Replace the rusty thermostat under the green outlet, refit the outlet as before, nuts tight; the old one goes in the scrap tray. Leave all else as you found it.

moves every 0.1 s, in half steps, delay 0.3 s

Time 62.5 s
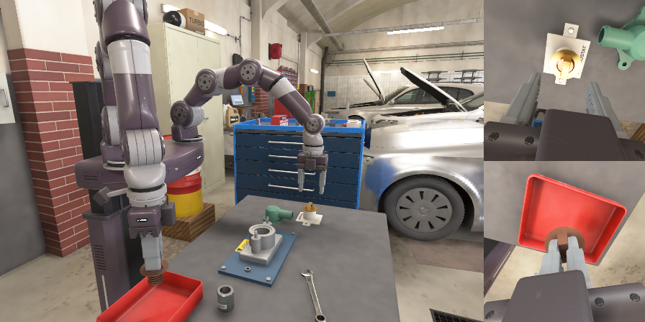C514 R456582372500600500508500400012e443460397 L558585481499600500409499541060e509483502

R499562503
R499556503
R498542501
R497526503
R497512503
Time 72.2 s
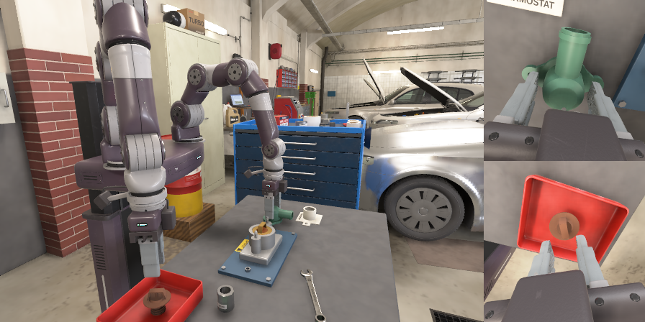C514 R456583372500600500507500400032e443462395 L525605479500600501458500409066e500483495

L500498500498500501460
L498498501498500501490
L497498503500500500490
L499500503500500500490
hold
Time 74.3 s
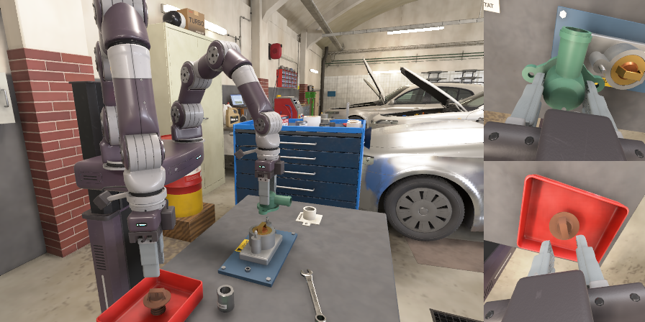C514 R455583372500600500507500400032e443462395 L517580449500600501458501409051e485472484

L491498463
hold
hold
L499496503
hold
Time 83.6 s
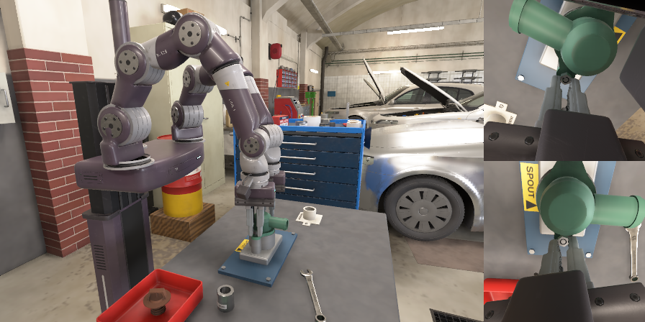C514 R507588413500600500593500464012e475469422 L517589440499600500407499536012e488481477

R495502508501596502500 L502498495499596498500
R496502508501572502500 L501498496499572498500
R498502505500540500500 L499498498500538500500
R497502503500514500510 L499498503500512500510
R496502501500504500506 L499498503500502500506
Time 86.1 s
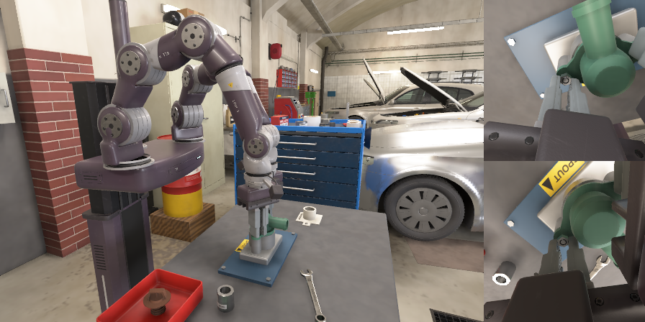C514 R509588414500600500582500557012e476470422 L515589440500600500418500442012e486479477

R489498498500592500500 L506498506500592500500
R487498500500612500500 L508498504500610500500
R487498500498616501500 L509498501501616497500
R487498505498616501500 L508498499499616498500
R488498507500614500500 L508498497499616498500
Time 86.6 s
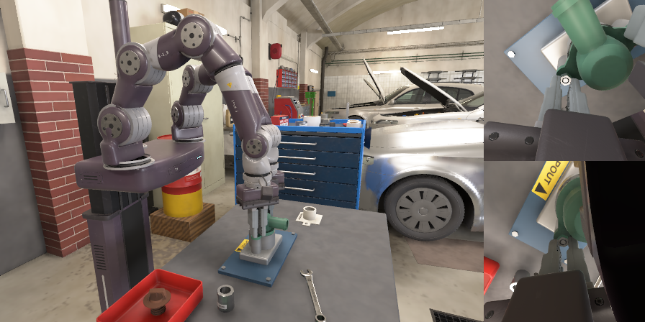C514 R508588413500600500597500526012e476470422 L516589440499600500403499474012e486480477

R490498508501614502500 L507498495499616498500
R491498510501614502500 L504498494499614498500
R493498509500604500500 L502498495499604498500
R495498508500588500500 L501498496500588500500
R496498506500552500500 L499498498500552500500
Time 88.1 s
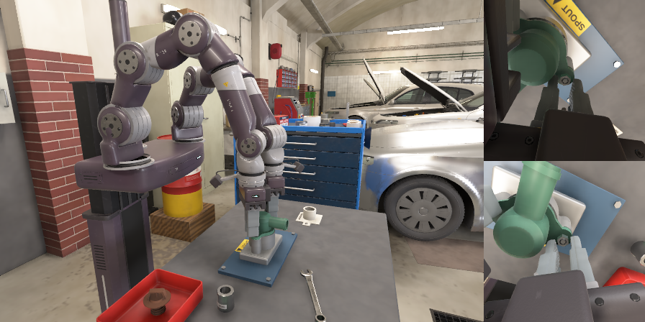C514 R505588415500600500525500403018e475469423 L519589438499600501475499597018e488482476

R508498499500384500500 L489498506500384500500
R509498501499384498500 L489498504500384500500
R510498503501386497500 L488498502500386500500
R508498504500396500500 L489498500500396500500
R506498504500412500482 L491498499500412500482
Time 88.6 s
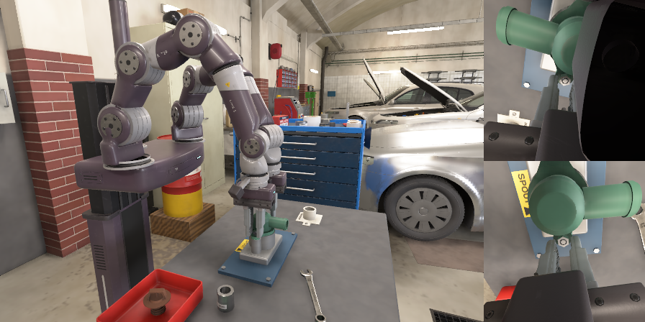C514 R507588413499600500597500477018e476469422 L517589440500600500403500522018e487480477

R503498503500450500500 L494500500500450500500
R499498503500482500500 L498500501500482500500
hold
R496498501500510500500 L501500502500510500500
R494498500500550500500 L503500503500550500500
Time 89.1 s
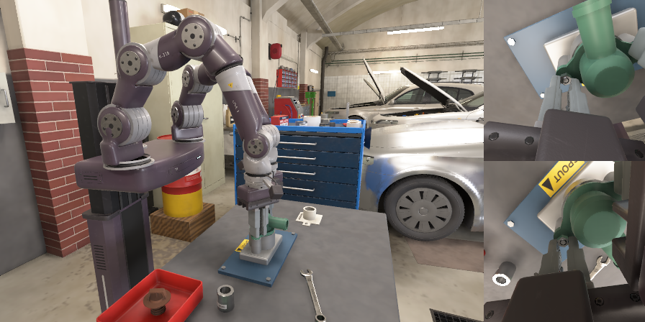C514 R509588414500600500582500557012e476470422 L515589440500600500418500442012e486480477

R490498497500592500500 L506500506500592500500
R487498498498612501500 L508500504500612500500
R487498500498616501500 L510500503500618500500
R486498503500614500500 L508500499499616498500
R488498507500616500500 L508500497499616498500
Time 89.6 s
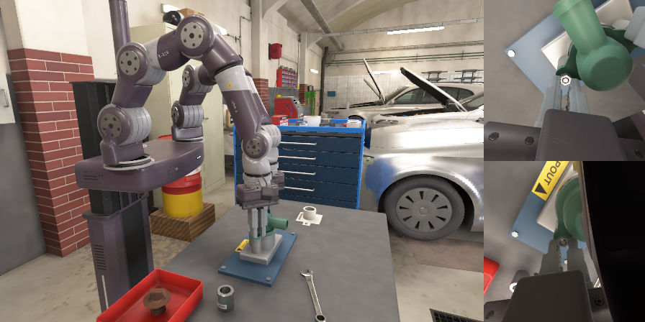C514 R508588413500600500597500526012e476470422 L516589440500600500404500473012e486480477

R490498508499616503500 L507500495499616498500
R491498510501612502500 L504500494499614498500
R493498509500604500500 L502500495500604500500
R495498508500588500500 L501498496500588500500
R496498506501552502500 L499498498499552498500
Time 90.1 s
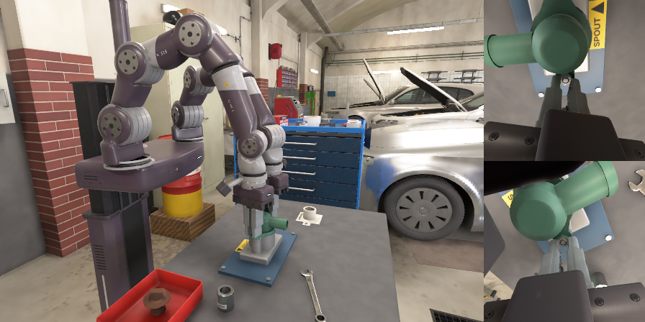C514 R506588414500600499567499426012e475469423 L518589439499600500433499574012e488481477

R497498503500518500500
R496498501 L497498503500502500500
hold
R496498501500500500510 L497498503500500500510
R496498501500500500506 L497498503500500500506
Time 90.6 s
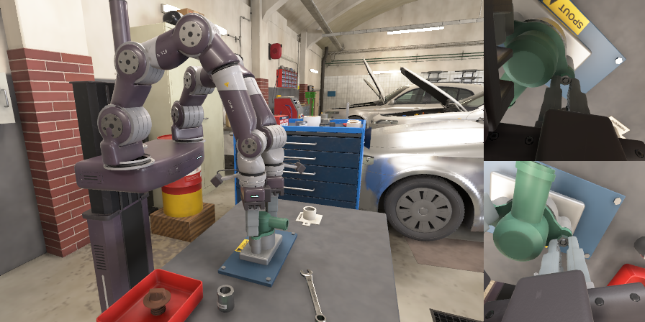C514 R505588416500600500510500400012e475469423 L519589438500600500490500599012e488482476

hold
hold
R501498502500492500500 L501500502500492500500
R501498497500450500500 L498500505500452500500
R502498493500406500500 L495498510500408500500
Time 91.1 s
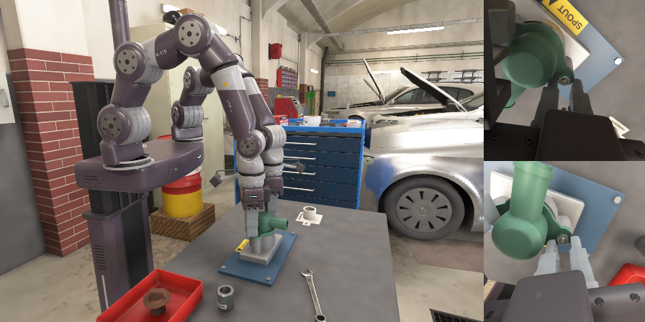C514 R505588415500600500509500400018e475469423 L519589438500600500490500599018e488482476

R504498492500388500500 L493496511500388500500
R504498494500386500500 L493498509500384500500
R508498497500384500500 L489498506500384500500
R510498498499384498500 L489498504500386500500
R508498499499384498500 L489498504498384501500
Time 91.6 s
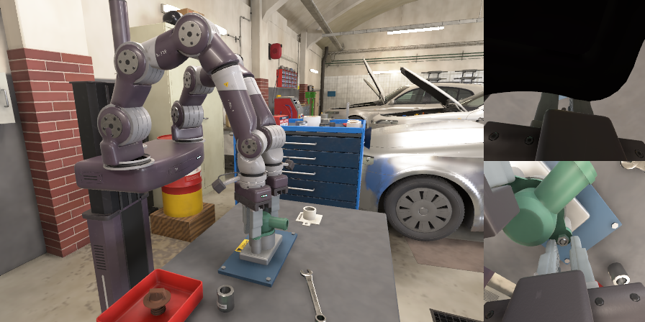C514 R506588414500600500563500422018e475469422 L518589439500600500437500578018e488481477

R507498502500386500500 L488498502498386501500
R508498504500396500500 L489498500500396500500
R506498506500412500482 L491498499500412500482
R504498505500450500500 L494498500500448500500
R499498503500482500500
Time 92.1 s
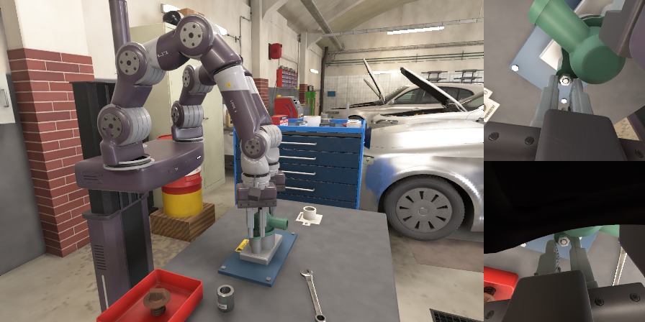C514 R508588413500600499598500520018e476470422 L516589440500600499402500480018e486480477

hold
R496498501500510500500 L499498503500510500500
R494498500500550500500 L503498503500550500500
R489498498500592500500 L506498506500592500500
R487498500500612500500 L508498504500612500500
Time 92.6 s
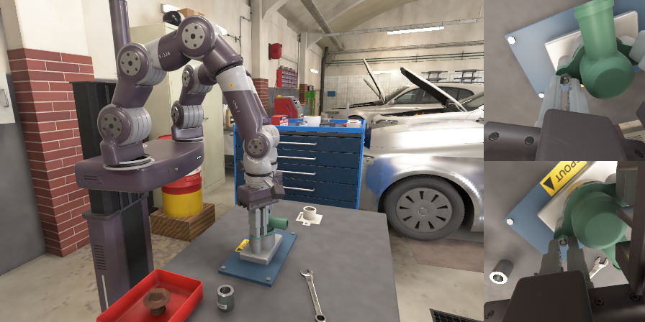C514 R509588414500600499581500559012e477470423 L515589440500600500419500441012e486480477

R487498500498614501500 L510498503500614500500
R487498505498616501500 L508498499499616498500
R488498507500616500500 L508498497499616498500
R490498508500614500500 L507498495499614498500
R491498510501614502500 L504498494499614498500
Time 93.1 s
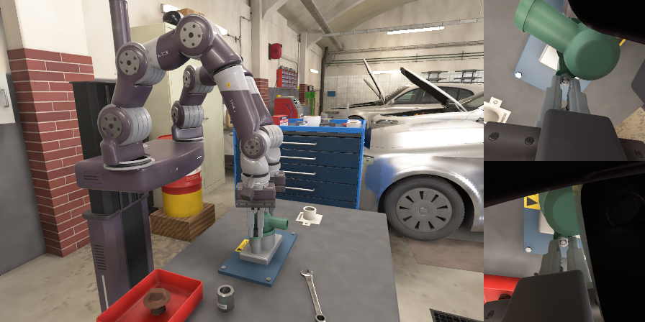C514 R507588413500600500598500482012e476469422 L517589440499600500402499518012e487480477

R493498509501606502500 L502498495499606498500
R495498508500588500500 L501498496499588498500
R496498506500552500500 L499498498500552500500
R497498503500518500510 L498498501500518500510
R496498501500502500506 L499498503500502500506
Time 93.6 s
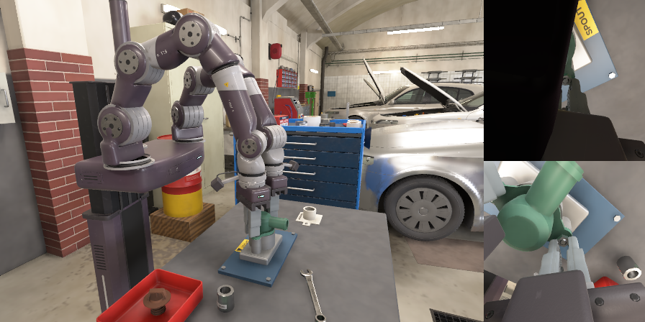C514 R505588415500600500532500405012e475469423 L519589438499600500468499595012e488482476

hold
hold
R501498502500492500500 L497498503499492498500
R501498497500452500500 L496498506499450498500
R502498493500408500500 L495498510498408501500
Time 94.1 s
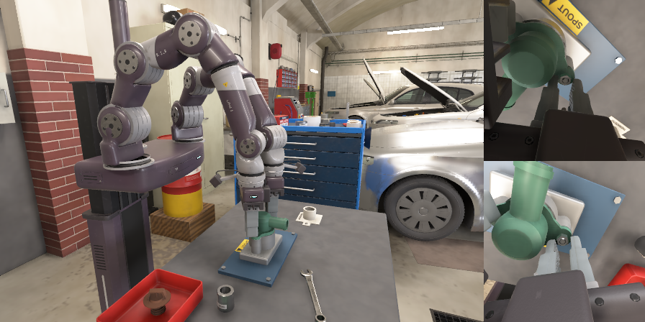C514 R505588415500600500510500400018e475469423 L519589438499600501490499600018e488482476

R504498492500388500500 L493500511498388501500
R507498495500384500500 L493498509500384500500
R508498497499384498500 L490498508500384500500
R508498497499384498500 L489498506500384500500
R508498499500384500500 L488498502501384502500
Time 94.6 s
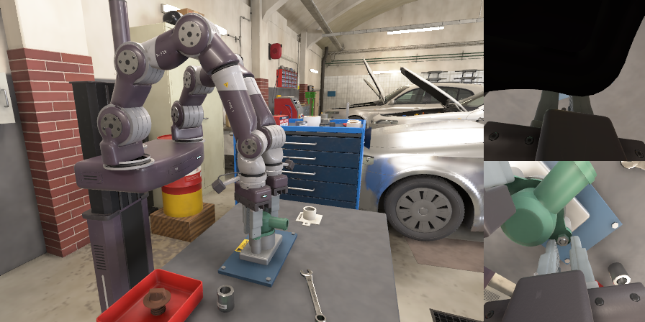C514 R506588414499600500563500422018e475469422 L518589439500600500437500578018e488481477

R510498503500386500500 L488498502499386503500
R508498504500396500500 L490498502500396500500
R506498504499412498482 L491498499500412500482
R501498504501448497500 L493498498500448500500
R499498503500482500500
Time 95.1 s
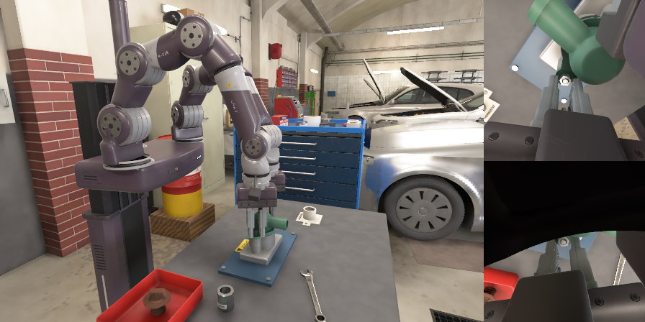C514 R508588413500600500598500520018e476470422 L516589440500600500402500480018e487480477

hold
R496498501500508500500 L499498503500508500500
R494498500500550500500 L503498503500548500500
R489498500500594500500 L506498506500592500500
R487498500500612500500 L508498504500612500500
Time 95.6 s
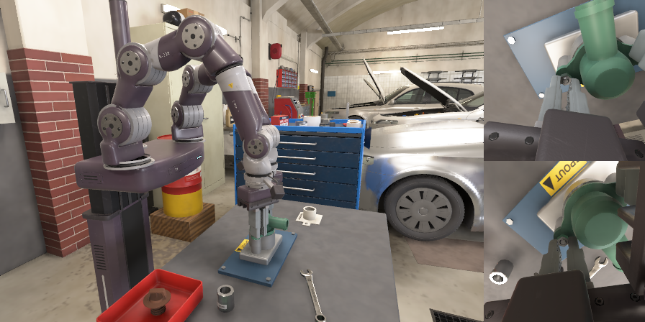C514 R509588414500600499581500559012e476470422 L515589440500600500419500442012e486480477

R486498503501616502500 L510498503499616498500
R487498505501616502500 L508498499499616498500
R488498507501616502500 L508498497500616500500
R490498508499614503500 L507498495500616500500
R491498510501614502500 L504498494499614498500
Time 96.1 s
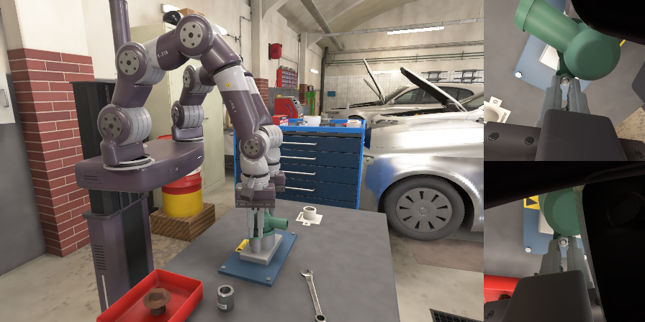C514 R507588413500600500598500482012e475469422 L517589440499600500402499517012e487480477

R493498511500604500500 L502498495499604498500
R495498508500588500500 L501498496500588500500
R496498506500552500500 L499498498500552500500
R497498503500518500510 L498498501500518500510
R498498501500502500506 L499498503500502500506
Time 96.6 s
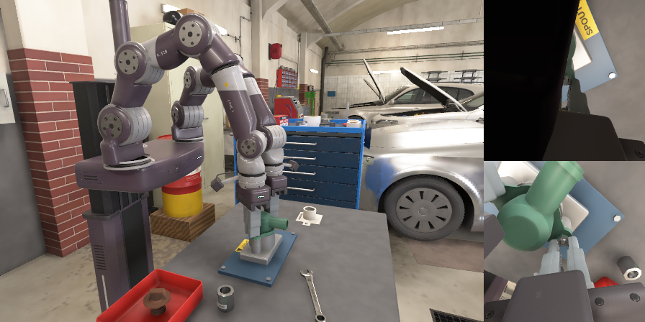C514 R505588415500600499532499405012e475469423 L519589438500600501467499594012e488482476

hold
R499498503
hold
hold
R498498501500492500500 L497498503500492500500
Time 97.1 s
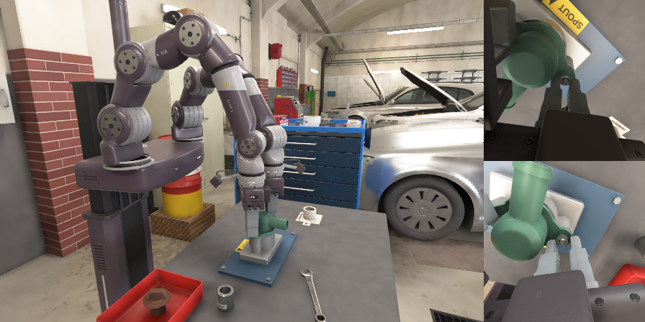C514 R505588415500600500510500400018e475469423 L519589438500600501490499599012e488482476

R499498498500452500500 L496498506500452500500
R502498495500408500500 L495498508500408500500
R504498492500388500500 L493500511498388501500
R506498494500384500500 L493500509500386500500
R508498497500384500500 L490498508500384500500
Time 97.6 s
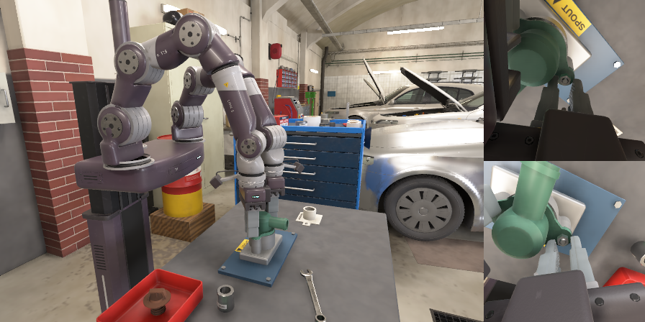C514 R505588415500600500525500403018e475469423 L519589438500600501475499597018e488482476

R508498497502384499500 L489496506500384500500
R508498499501384497500 L489498504500384500500
R510498503499388498500 L488498502500388500500
R508498505500396500500 L489498500500396500500
R506498504500412500482 L491498499500412500482
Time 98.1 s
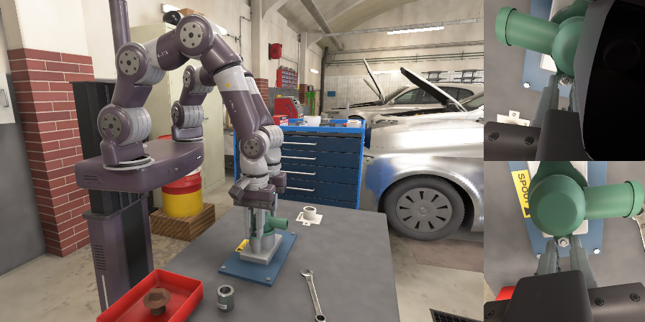C514 R507588413499600500597501477018e476470422 L517589440500600500403500522018e487480477

R503498503499448498500 L494498500500448500500
R499498503499482498500 L498498501498482501500
hold
R496498501500510500500 L499498503500508500500
R494498500500550500500 L503498503500550500500
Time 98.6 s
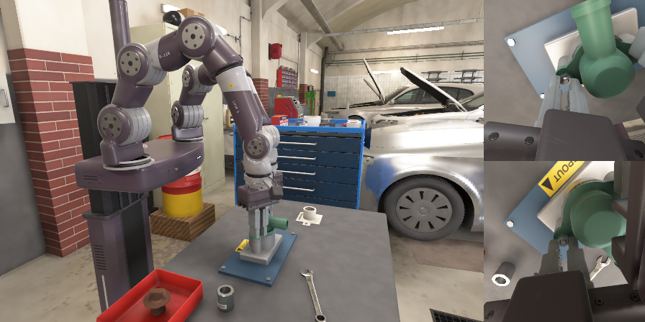C514 R509588414500600500582500557012e477470422 L515589440500600500418500442012e486480476

R489498500500592500500 L506498506500594500500
R487498500501612502500 L508498504499612498500
R486498503501616502500 L509498501499614498500
R487498505498616501500 L508498499499614498500
R488498507499614503500 L508498497499616498500
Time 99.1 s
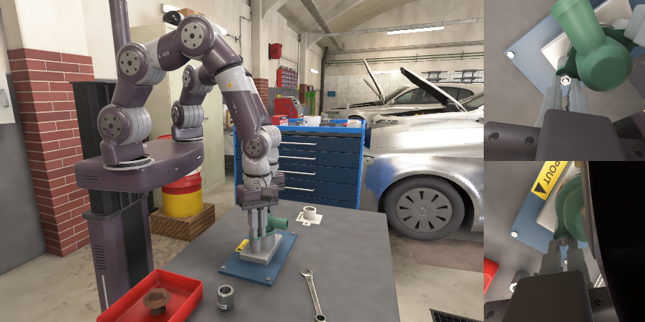C514 R508589413501600500597499526012e476470422 L516589440499600500403499475012e487480477

R490498508501614502500 L507498495499616498500
R491498510500614500500 L504498494499614498500
R493498511500604500500 L502498495499604498500
R495498508500588500500 L501498496500588500500
R496498506500552500500 L499498498500552500500
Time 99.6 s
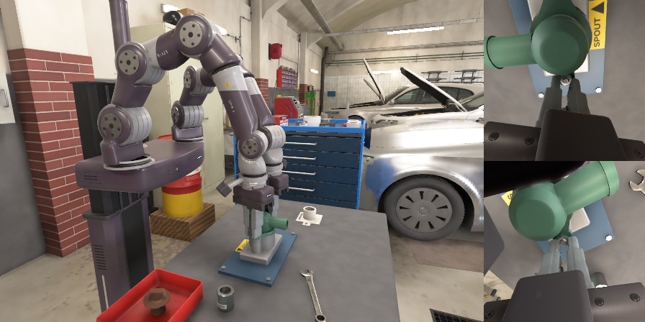C514 R506589414500600499567500426012e475469422 L518589439499600500433499574012e488481476

R497498503500518500500
L497498503500502500500
hold
R498498501500500500510 L497498503500500500510
R498498501500500500506 L497498503500500500506
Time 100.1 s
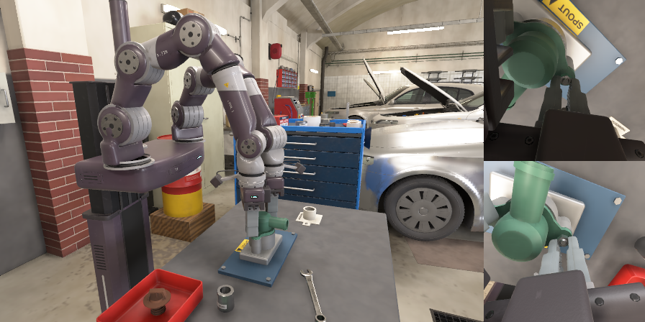C514 R505589415500600500510500400012e475469423 L519589438500600500490500599012e488482476

L498498501
R499498503
R499498503500490500500 L499498503500492500500
R499498498500450500500 L498498507500452500500
R502498493500408500500 L495498510500408500500
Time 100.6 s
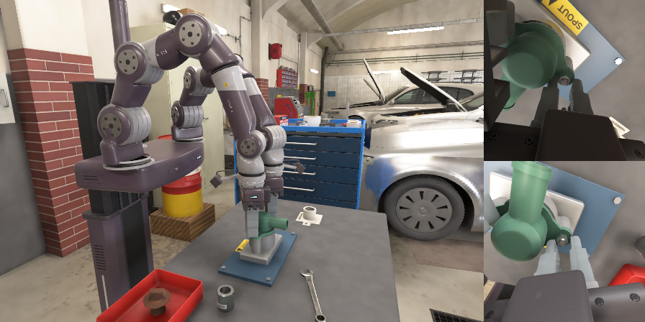C514 R505589415500600500509500400018e475469423 L519589438500600500490500599018e488482476

R504498492500390500500 L493498509500388500500
R504498494500386500500 L493498509500384500500
R508498497500384500500 L490498508500384500500
R510498498499382498500 L489498506500384500500
R511498500501384497500 L489498504500384500500
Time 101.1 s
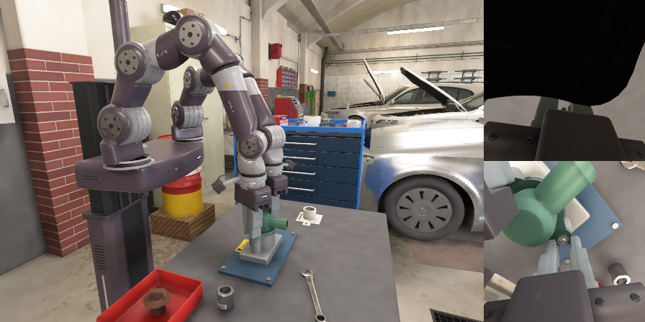C514 R506589414499600500563500422018e475469422 L518589439500600500437499578018e488481476

R509498501502386499500 L488498502500386500500
R508498504500396500500 L489498500500396500500
R506498504499412498482 L491498499498414501482
R501498504499448498500 L494498500498448501500
L498498501500482500500
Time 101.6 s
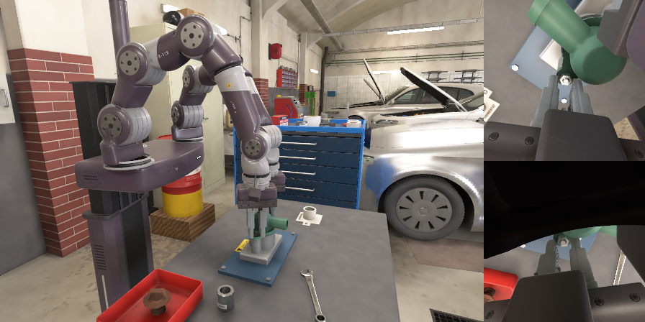C514 R508589413500600500598500520018e476470422 L516589440500600500402500479018e486480477

R497498503500498500500
R496498501500508500500 L501498502500510500500
R492498501500550500500 L503498503500550500500
R489498500501594502500 L506500506499592498500
R487498500501614502500 L510500503499612498500
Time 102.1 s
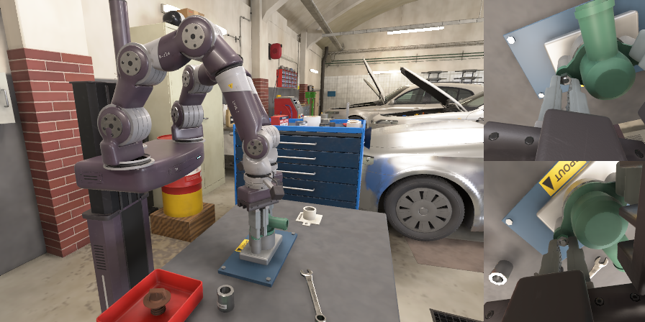C514 R509589413501600500581500559012e477470422 L515589440500600500419500441012e486480477

R486498503498616501500 L509500501500616500500
R487498505499616503500 L508500499499616498500
R488498507501618502500 L508500497499616498500
R489498510500616500500 L507498495499616498500
R491498510500612500500 L504498494499614498500
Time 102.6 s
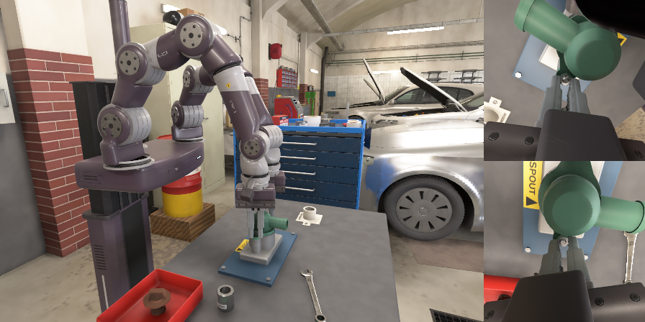C514 R507589413501600499599499483012e476470422 L517589440499600500401499517012e487480477

R493498511500604500500 L502498493500604500500
R495498510500588500500 L501498496500588500500
R498498505502552499500 L499498498500552500500
R499498503502518499510 L498498501500518500510
R498498501500502500506 L497498503500502500506
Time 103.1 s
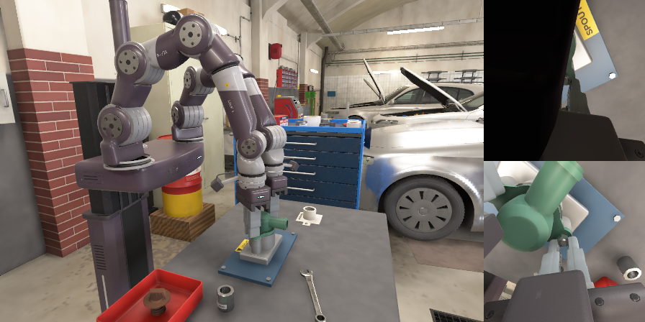C514 R505589415500600499532499405012e475469423 L519589438499600500467499595012e488482476

hold
hold
hold
hold
R499498503500492500500 L499498503499492498500
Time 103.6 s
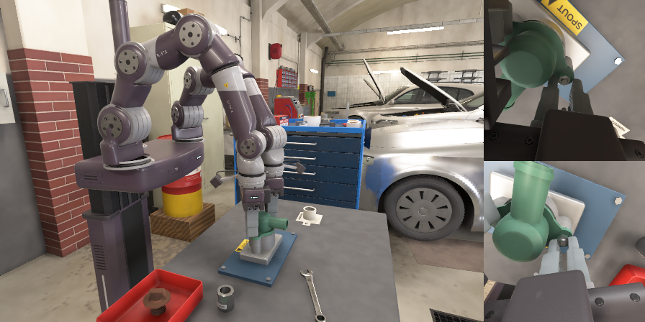C514 R505589415500600500510500400012e475469423 L519589438499600501490499599018e488482476

R500498500500452500500 L498498505499452498500
R502498495500408500500 L495498510500408500500
R504498492500388500500 L493500511498388501500
R506498494499384498500 L493500509498384501500
R507498495499384498500 L490498508500384500500
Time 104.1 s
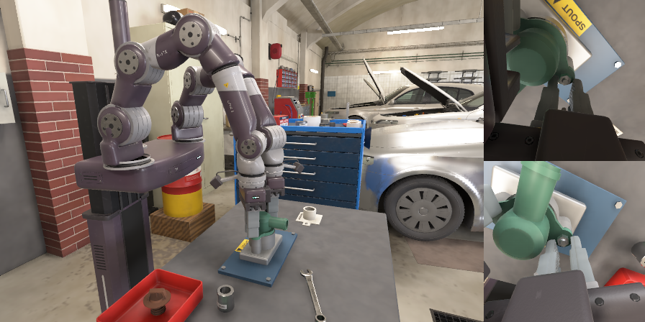C514 R505589415499600500525500403018e475469423 L519589438500600500475500597018e488482476

R508498497500384500500 L489496506500384500500
R509498501500384500500 L488498502500386500500
R510498503500386500500 L488500502501386502500
R508498504499396498500 L489498500499396503500
R506498504501414497482 L491498499498412501482
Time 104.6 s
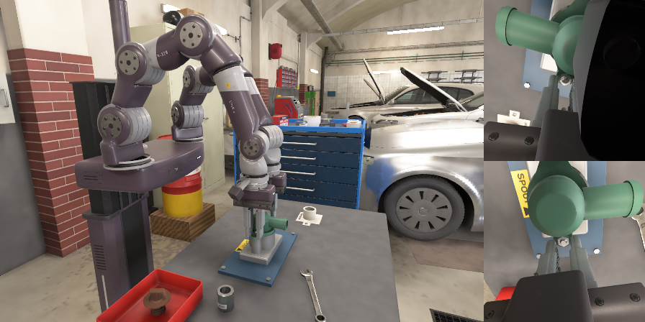C514 R507589413500600500597500477018e476470422 L517589440500600500403500523018e487480477

R501496504500450500500 L494498500500448500500
R499496503500482500500
hold
R496496501500510500500 L501498502500508500500
R494496500500550500500 L503498503500550500500
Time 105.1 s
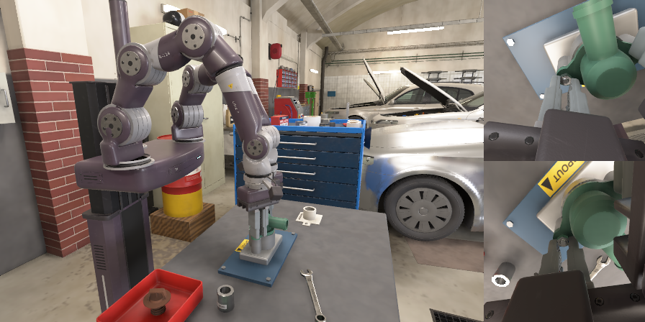C514 R509589413500600500582500557012e477470422 L515590440500600500419500442012e486480477

R489498500500594500500 L506498506499594498500
R487498500500612500500 L510498503499612498500
R486498503499616503500 L509498501499616498500
R487498505499616503500 L508498499499616498500
R488498507500616500500 L508498497499616498500
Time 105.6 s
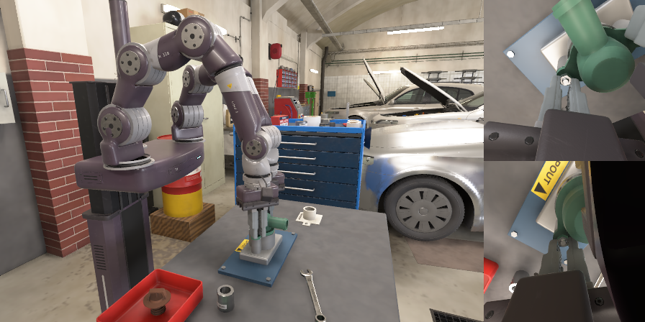C514 R508589413501600500599499515012e476470422 L516590440499600500401499485012e487480477

R490498508500616500500 L507498495499616498500
R491498510501614502500 L504498494499614498500
R493498511501604502500 L502498495500604500500
R495496508500586500500 L501498496500588500500
R496496506500550500500 L499498498500552500500
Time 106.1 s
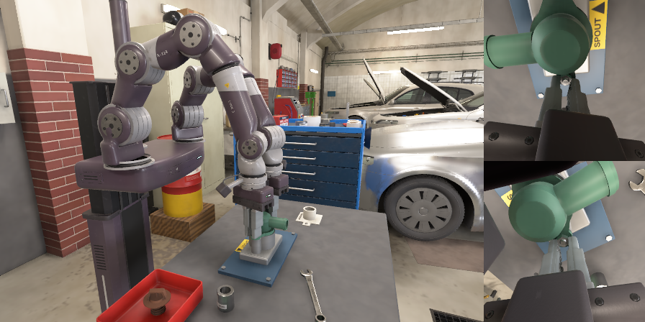C514 R506589414500600499567499425012e475469422 L518590439499600500433499574012e488481476

R497496503500518500510 L498498501500518500510
R498496501500504500506 L497498503500502500506
hold
hold
R499500503500490500500 L499498503499492498500
